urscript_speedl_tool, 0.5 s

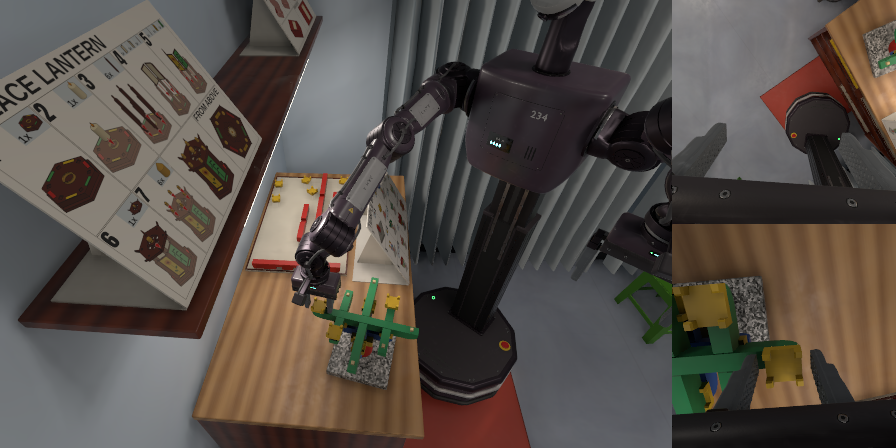R -68 800 530, 0 100 -1, -96 0 27, 50. L 417 469 322, 0 100 -1, -71 1 70, 110. Base. Camera 1806, -2 69 72, 100 3 0

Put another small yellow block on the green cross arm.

speedl(in_tool([-0.009, 0.003, -0.047, 0.00, 0.01, 0.05]), a=5) # right
rq_move(139) # right
speedl(in_tool([0.000, 0.000, 0.000, 0.00, 0.00, 0.00]), a=5) # left
rq_move(0) # left
set_base([0.000, 0.000, 0.000])
